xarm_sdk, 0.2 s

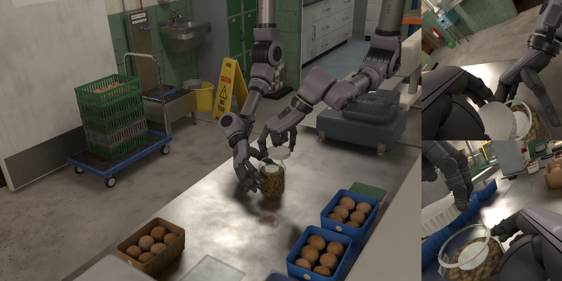R 403 21 63, -18 82 -54, 98 21 0, 96, tips 15 -12 123, 26 104 125, 5 106 125, -16 106 122, -40 102 103. L 394 59 156, 0 0 -100, -74 67 0, 58, tips 15 -12 124, 24 -84 125, 5 -87 126, -12 -43 56, -28 -40 51. Base. Camera 1254 619 697, -64 -63 -44, -67 74 -8
right.set_servo_cartesian([403.2, 21.4, 62.7, 179.8, -57.1, 102.4])
right.set_gripper_position(850)
right.move_thumb(15.1, -11.9, 123.0)
right.move_index(25.8, 104.2, 124.9)
right.move_middle(5.0, 106.2, 125.1)
right.move_ring(-16.1, 106.5, 122.0)
right.move_little(-39.7, 102.1, 103.1)
left.set_servo_cartesian([394.1, 59.2, 155.9, -180.0, 0.2, -132.4])
left.set_gripper_position(513)
left.move_thumb(14.9, -12.3, 124.3)
left.move_index(23.8, -83.7, 125.4)
left.move_middle(5.0, -86.8, 125.9)
left.move_ring(-11.8, -43.0, 56.0)
left.move_little(-27.8, -40.3, 50.8)
base.move(0.0, 0.0, 0.0)

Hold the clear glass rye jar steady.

right.set_servo_cartesian([399.0, 42.0, 49.6, 179.8, -56.8, 102.3])
right.move_thumb(15.4, -11.3, 123.5)
right.move_index(25.6, 105.2, 124.6)
right.move_middle(5.0, 106.4, 125.1)
right.move_ring(-15.9, 106.8, 122.0)
right.move_little(-39.3, 102.3, 103.3)
left.set_servo_cartesian([392.8, 35.5, 153.9, -180.0, 0.2, -133.4])
left.set_gripper_position(384)
left.move_thumb(19.1, -54.3, 111.5)
left.move_index(21.9, -59.1, 121.2)
left.move_middle(5.0, -63.8, 121.3)
left.move_ring(-11.7, -43.1, 56.0)
left.move_little(-27.6, -40.4, 50.9)
